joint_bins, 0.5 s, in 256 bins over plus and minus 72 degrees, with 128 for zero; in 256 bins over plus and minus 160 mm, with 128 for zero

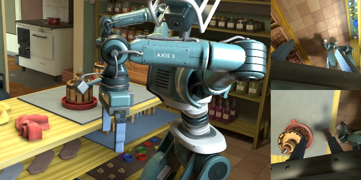R joints 44 134 -50 122 -71 83 126, 185 -533 1061, -11 -14 -98, -77 64 0, 53. L joints -20 117 26 97 115 -91 17, 410 430 1099, 0 0 -100, 0 -100 0, 110. Torso joints 390. Base. Camera 603 1144 1446, -31 -90 -29, -95 31 6

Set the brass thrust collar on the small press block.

135 136 93 115 124 109 141 122 128 128 128 128 128 128 128 255 128 128 128 128
